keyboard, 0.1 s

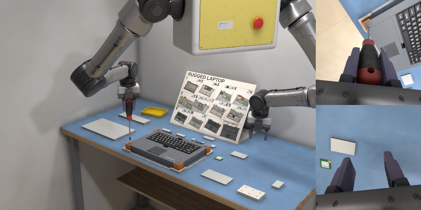R 426 710 1547, 6 98 17, 94 0 -33, 52. L -138 613 1655, 0 100 0, 99 0 16, 31. Base. Camera 829, 0 34 94, 100 1 0

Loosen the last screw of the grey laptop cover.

L> d1 e13 x31
